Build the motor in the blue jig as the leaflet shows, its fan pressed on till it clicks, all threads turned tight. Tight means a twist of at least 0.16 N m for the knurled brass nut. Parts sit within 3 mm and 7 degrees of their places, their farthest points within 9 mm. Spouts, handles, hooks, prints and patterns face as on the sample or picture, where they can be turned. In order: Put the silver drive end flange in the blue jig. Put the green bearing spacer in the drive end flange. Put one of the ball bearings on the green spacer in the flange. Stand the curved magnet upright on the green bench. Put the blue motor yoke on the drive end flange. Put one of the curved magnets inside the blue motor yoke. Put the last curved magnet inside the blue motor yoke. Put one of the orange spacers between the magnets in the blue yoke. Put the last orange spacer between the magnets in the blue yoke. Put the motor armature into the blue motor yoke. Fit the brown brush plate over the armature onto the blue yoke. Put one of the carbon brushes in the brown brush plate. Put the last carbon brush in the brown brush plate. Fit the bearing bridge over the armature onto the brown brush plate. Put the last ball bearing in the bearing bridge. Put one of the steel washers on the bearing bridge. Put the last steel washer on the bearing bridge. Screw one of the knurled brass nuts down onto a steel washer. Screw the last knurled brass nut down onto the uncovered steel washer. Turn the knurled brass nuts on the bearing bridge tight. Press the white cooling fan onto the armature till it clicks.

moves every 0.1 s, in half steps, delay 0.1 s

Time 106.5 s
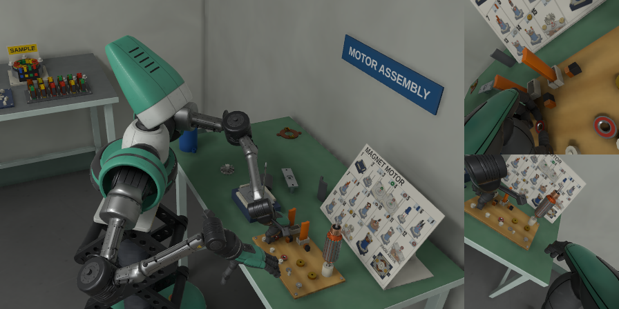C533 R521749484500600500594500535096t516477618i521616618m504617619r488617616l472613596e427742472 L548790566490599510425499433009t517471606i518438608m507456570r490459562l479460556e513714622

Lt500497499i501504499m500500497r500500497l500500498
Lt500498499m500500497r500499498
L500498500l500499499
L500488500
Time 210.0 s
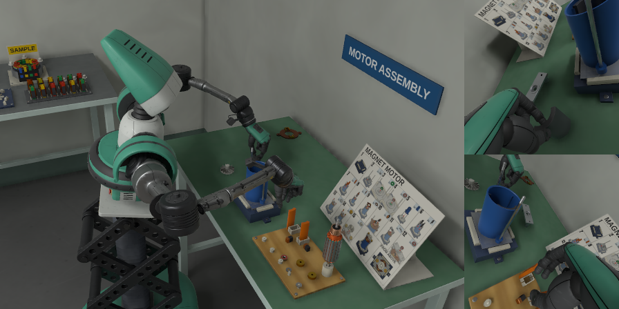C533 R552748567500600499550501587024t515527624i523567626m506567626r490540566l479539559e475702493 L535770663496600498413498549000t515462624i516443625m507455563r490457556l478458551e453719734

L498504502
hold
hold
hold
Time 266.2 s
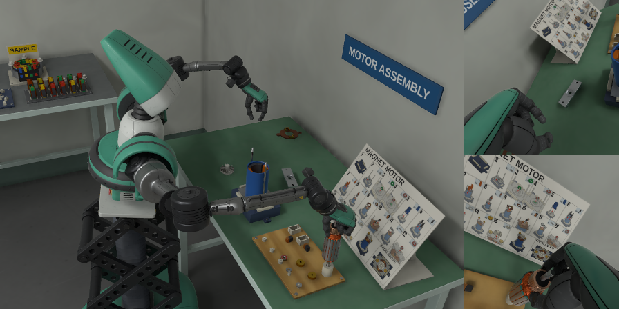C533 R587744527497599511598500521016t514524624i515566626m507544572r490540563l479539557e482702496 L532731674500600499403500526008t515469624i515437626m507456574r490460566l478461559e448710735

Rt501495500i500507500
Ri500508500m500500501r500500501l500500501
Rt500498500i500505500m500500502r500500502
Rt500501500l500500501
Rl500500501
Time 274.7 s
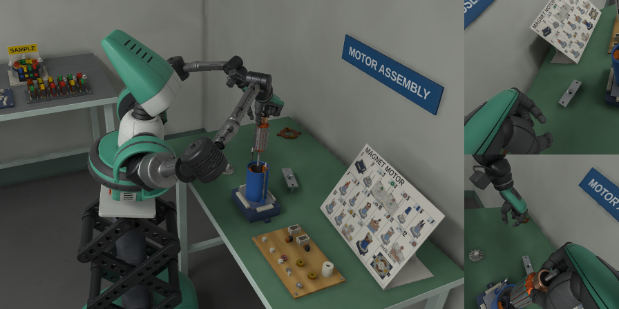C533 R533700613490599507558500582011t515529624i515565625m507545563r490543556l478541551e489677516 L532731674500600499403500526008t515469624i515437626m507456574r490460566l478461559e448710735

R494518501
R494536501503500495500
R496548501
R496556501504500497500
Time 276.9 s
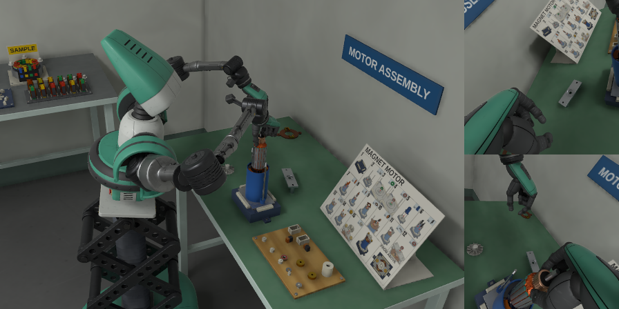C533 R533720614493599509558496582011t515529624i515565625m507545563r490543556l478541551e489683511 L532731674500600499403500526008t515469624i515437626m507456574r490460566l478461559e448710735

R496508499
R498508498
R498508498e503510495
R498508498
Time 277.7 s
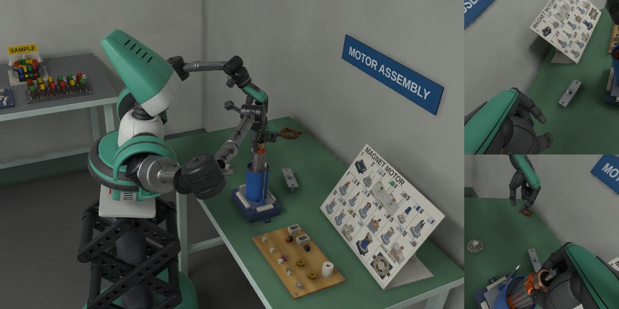C533 R532726613494599509557496582011t515529624i515565625m507545563r490543556l478541551e490685510 L532731674500600499403500526008t515469624i515437626m507456574r490460566l478461559e448710735

hold
R498504498502500500500
R496516499
R496522501
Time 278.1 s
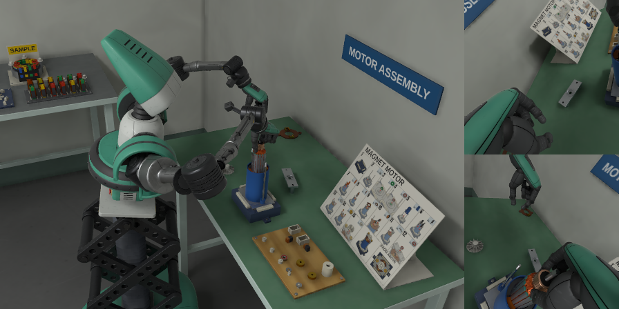C533 R532727613494599510557496582011t515529624i515565625m507545563r490543556l478541551e490686509 L532731674500600499403500526008t515469624i515437626m507456574r490460566l478461559e448710735

R498520500
R498514500
R498508500
R498506500
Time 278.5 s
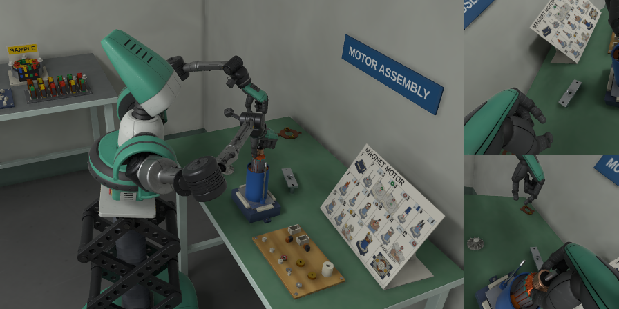C533 R532732614494599510557495582011t515529624i515565625m507545563r490543556l478541551e490687509 L532731674500600499403500526008t515469624i515437626m507456574r490460566l478461559e448710735

R498506498
R498504498
R500504500
R500504500
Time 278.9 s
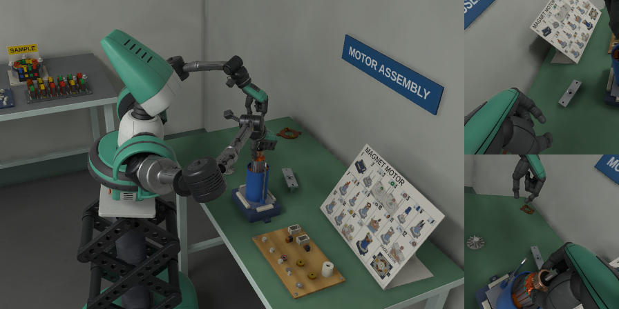C533 R532734613494599510557495582011t515529623i515565625m507545563r490543556l478541551e490688509 L532731674500600499403500526008t515469624i515437626m507456574r490460566l478461559e448710735

hold
hold
hold
R498510500
R498522500
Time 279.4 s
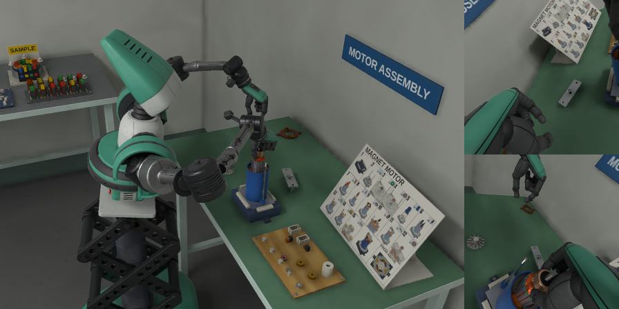C533 R532734614494599510557495582011t515529623i515565625m507545563r490543556l478541551e490688509 L532731674500600499403500526008t515469624i515437626m507456574r490460566l478461559e448710735

R500542500
R500556500
R498552498
R498536498
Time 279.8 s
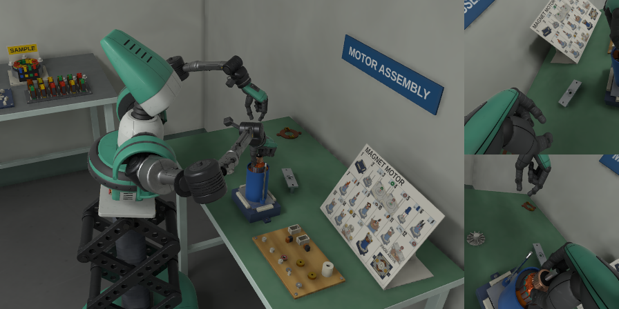C533 R532742614494599510557495582011t515529623i515565625m507545563r490543556l478541551e491689509 L532731674500600499403500526008t515469624i515437626m507456574r490460566l478461559e448710735

R500522500
R498524500t503538482
Rt505539481i509459478
hold
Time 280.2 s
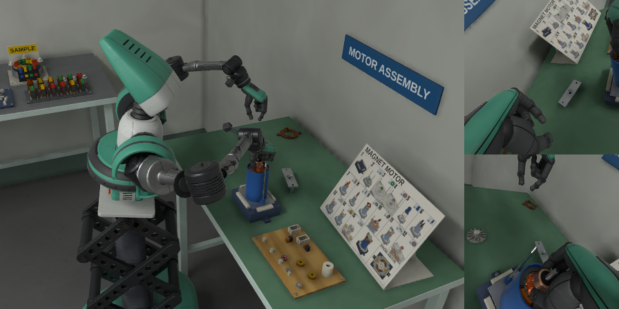C533 R532745613495599510557494582011t515529623i515566625m507545563r490543556l478541551e492690509 L531731674500600499403500526008t515469624i515437626m507456574r490460566l478461559e448710735

hold
R500524500
R500526500t503530488i506467486
R500516500t501511497i502488497
R500506500t500499500i500501500e501508496
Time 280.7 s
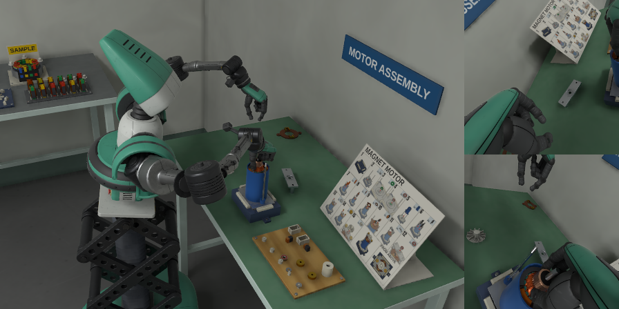C533 R532745614495599510557495582011t515529623i515566625m507545563r490543556l478541551e492690509 L531731674500600499403500526008t515469624i515437626m507456574r490460566l478461559e448710735

R500504500t500499500i500501500
Rt500498500i500502500
Rt500498500i500502500
Rt499493500i500505500m500500502r500499501l500499501
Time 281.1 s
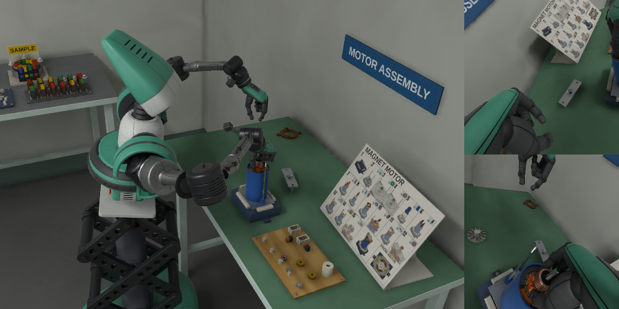C533 R532745614494599510557496582015t516527623i515569625m507545563r490543556l478541551e492691509 L532731674500600499403500526008t515469624i515437626m507456574r490460566l478461559e448710735

Rt499492501i500506500m500501505r500499502l500499504
Rt499492501i500505500m499499508r500498506l500499503
Rt499496501i500501500m499497508r500499504l501499506
Ri500499500m499498508l501499504
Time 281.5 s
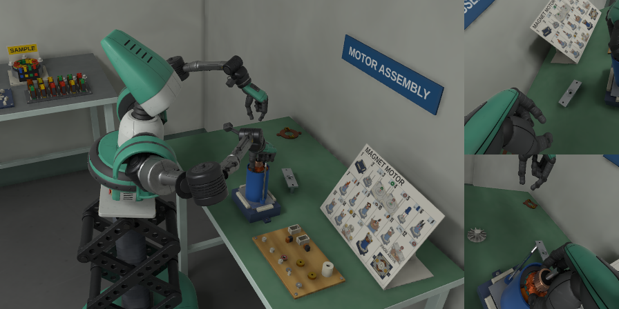C533 R532745614494599510557495582025t515520624i515575625m506544569r490541560l478540554e492691509 L532731674500600499403500526008t515469624i515437626m507456574r490460566l478461559e448710735

Rm500500508r500498503l501499504
Ri500499500m500501507r500498503l500500502
Rm500502506r500499503
R498500500 L498498500
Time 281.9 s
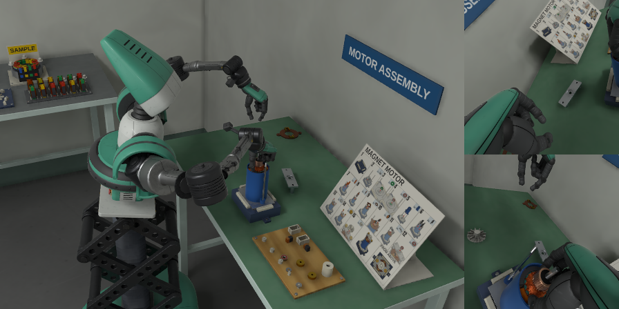C533 R532745613495599510557495582024t515519624i515574625m506542575r490539564l479539559e492691508 L532731674500600499403500526008t515469624i515437626m507456574r490460566l478461559e448710735

R500488502r500501501 L490490500
R500470502t501500500m500502504r500501501 L477476496
R500446500t500501500m500501501r500501501 L458458492
R507434484498506498500m500501498 L445444490
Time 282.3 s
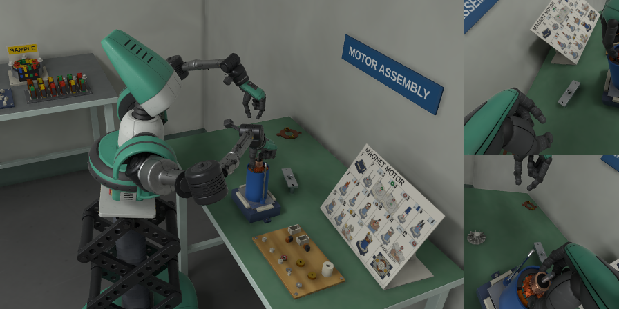C533 R532740614494599510557496582026t515519624i515574625m506544579r490540565l478539559e491690509 L528728674500600499403500526008t515469624i515437626m507456574r490460566l478461559e447710735

R522434457495516497500t500501500m500500497 L439440490502500502500
R536436434493524497500 L445446490
R546440424491528498500m500499498 L462462493
R548442423489530496500m500499498e479496486 L479478496
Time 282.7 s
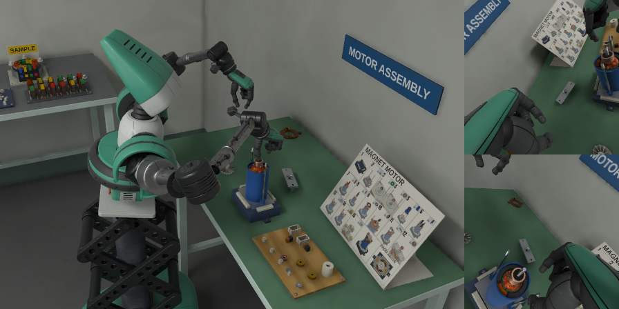C533 R538726603497600507568497574025t515519624i515574625m506544576r490540566l478539559e486687506 L516716672500600500403500526008t515469624i515437626m507456574r490460566l478461559e444706736

R543446430489528496500
R537454440491524498500
R526466458493516497500
R513480475496510499500
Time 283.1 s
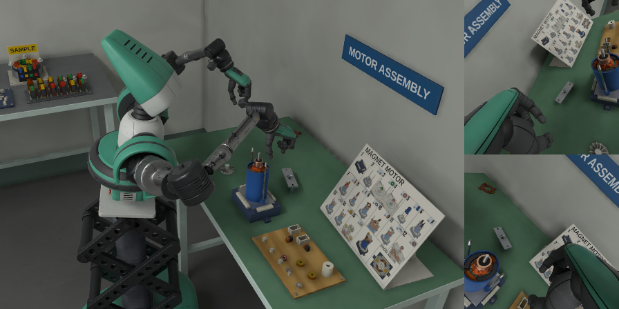C533 R547715589500600501580499559024t515519624i515574625m506544575r490540566l478539559e482686503 L515714672499600500403499526008t515469624i515437626m507456574r490460566l478461559e443706736

R506492489496504499500
hold
hold
hold
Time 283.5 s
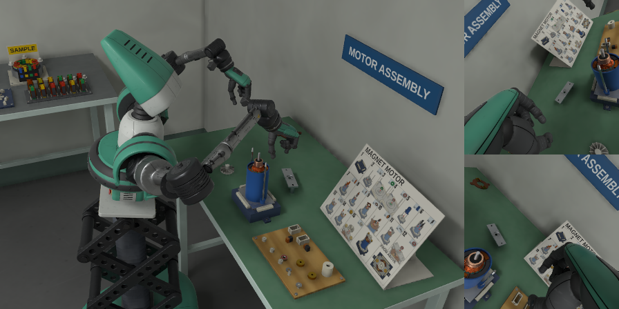C533 R548714586501600499582500557024t515519624i515574625m506544575r490540566l478539559e481685503 L515714672499600500403499526008t515469624i515437626m507456574r490460566l478461559e444706736

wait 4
B500500501
R500502500 B500500506
B500500513
B500500521
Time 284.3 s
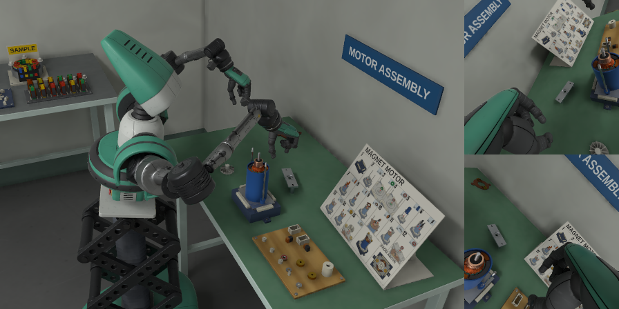C533 R548714588501600499581500558024t515519624i515574625m506544575r490540566l478539559e482685503 L514714673499600500403499525008t515469624i515437626m507456574r490460566l478461559e443706736

R498498502 B500500529
B500500537
B501500544
B501500551
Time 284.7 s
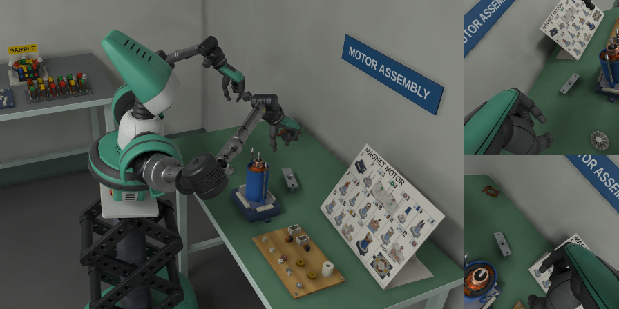C533 R549714600501600499575500566024t515519624i515574625m506544575r490540566l478539559e491685509 L508714681499600500401499515008t515469624i515437626m507456574r490460566l478461559e432706737

B500500557
B500500562
B501500567
B501501572
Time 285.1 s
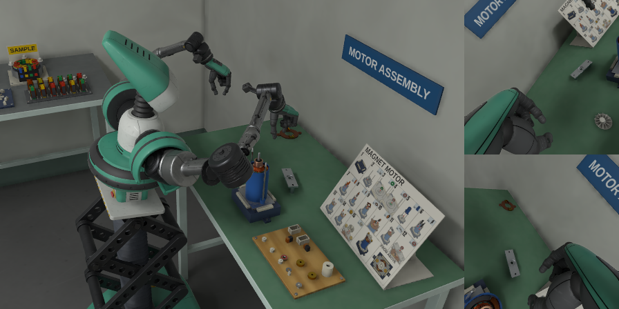C533 R549714623501600499563500578024t515519624i515574625m506544575r490540566l478539559e507685522 L494714695499600500400499498008t515469624i515437626m507456574r490460566l478461559e411706737

B500501576
B500500579
B501500582
B501500584
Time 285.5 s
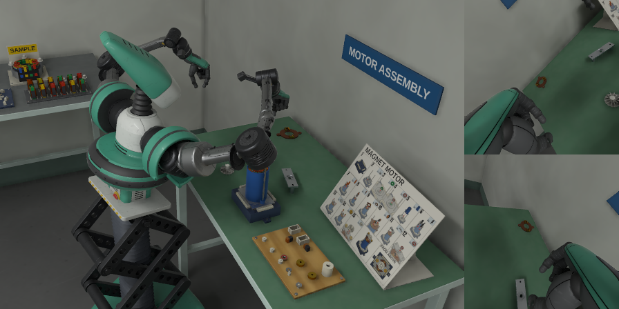C533 R543714652501600499543500590024t515519624i515574625m506544575r490540566l478539559e524685543 L473714710499600500403499475008t515469624i515437626m507456574r490460566l478461559e383706732

B501500584
B500500584
B501501583
B501501582
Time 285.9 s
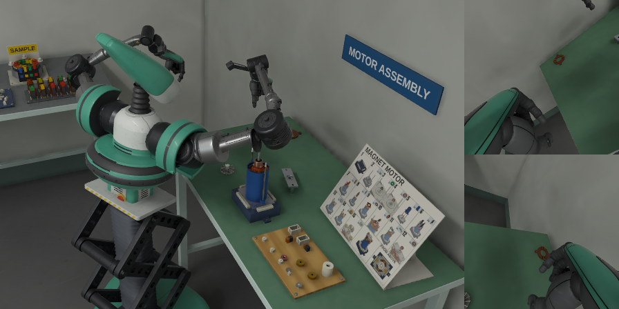C533 R529714681501600499519500598024t515519624i515574625m506544575r490540566l478539559e538685571 L446714720499600499413499451008t515469624i515437626m507456574r490460566l478461559e353706718

B501501580
B500500577
B500500573
B500500569
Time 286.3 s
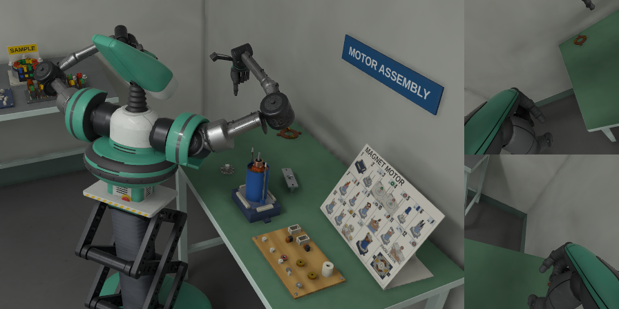C533 R509714705502600500495500600024t515519624i515574625m506544575r490540566l478539559e544685601 L419714723500600499427499432008t515469624i515437626m507456574r490460566l478461559e329706699

B501500564
B501500558
B501500552
B500501545
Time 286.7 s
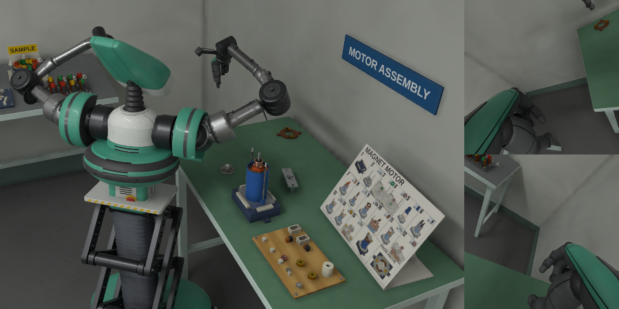C533 R490714720502600500477500597024t515519624i515574625m506544575r490540566l478539559e543685625 L399714720500600499440499420008t515469624i515437626m507456574r490460566l478461559e314706680

B500501538
B500500531
B500500524
B500500516
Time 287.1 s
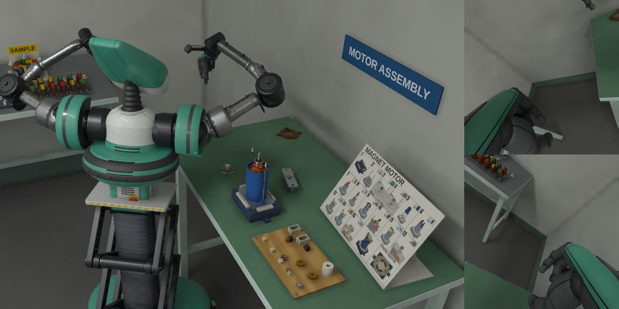C533 R477714726502600500467500594024t515519624i515574625m506544575r490540566l478539559e541685639 L387714717500600499449499414008t515469624i515437626m507456574r490460566l478461559e306706667

hold
hold
hold
hold
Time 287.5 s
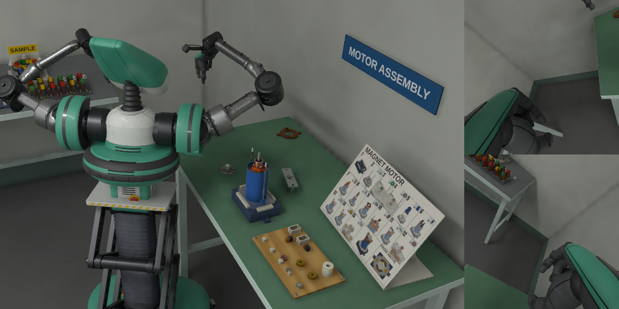C533 R475714727501600500465500594024t515519624i515574625m506544575r490540566l478539559e540685642 L385714717500600499451499413008t515469624i515437626m507456574r490460566l478461559e305706663

hold
R500502500 L500502500
R500510502e497500496 L500510502e502518510
R500524502e495506495 L500524502e503540518
R498540502498500500500e495522497 L500540502498500500500e505560524
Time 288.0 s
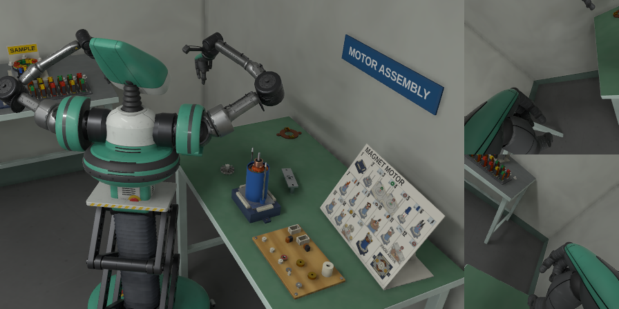C533 R475716727502600501465500594024t515519624i515574625m506544575r490540566l478539559e540685642 L385716717500600499451499413008t515469624i515437626m507456574r490460566l478461559e305707664

R499548504e498534500 L499548504e505568526
R499556504e500540502 L501556504498500500500e503572524
R500552500e502540502 L500552502e502564520
R500546498e502540502 L500544498e501558518
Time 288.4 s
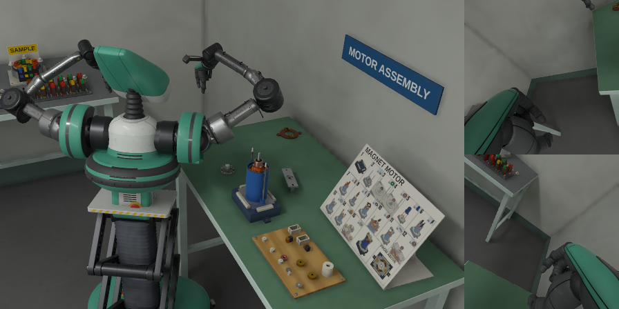C533 R475727728501600499465501594024t515519624i515574625m506544575r490540566l478539559e539691642 L385728718500600498451498413008t515469624i515437626m507456574r490460566l478461559e306721669

R500540498500500500500e501542504 L500540498e501554518
R500542500e501546506 L500542500e504558522
R500540502e503548506 L500542502e505558524
R500538500e503548506 L500540500e505556524
